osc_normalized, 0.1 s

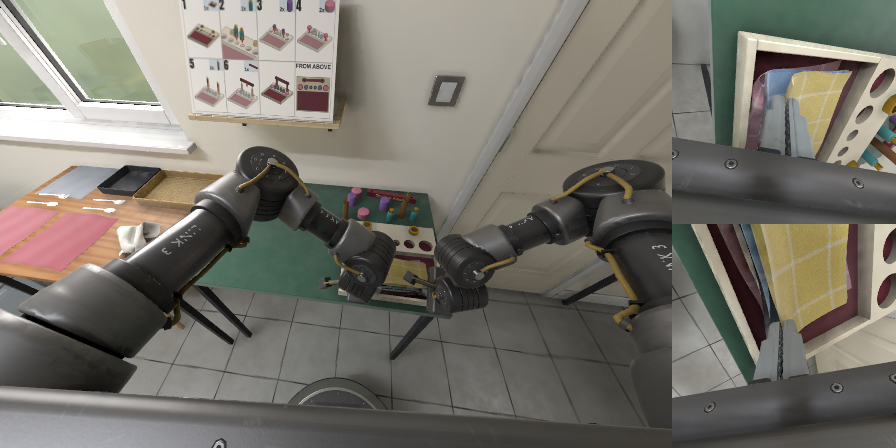R 431 -247 830, 45 -5 -89, 89 -9 46, 2. L 450 -46 829, 46 -5 -89, 88 -10 46, 2. Base. Head 3 49. Camera 128 4 1446, 66 3 -75, 5 -100 0

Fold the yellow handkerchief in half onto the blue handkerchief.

[0.012, -0.002, 0.002, 0.000, 0.000, 0.000, 0.76, 0.006, -0.002, 0.002, 0.000, 0.000, 0.000, 0.77, 0.000, 0.000, 0.000, 0.000, 0.000]
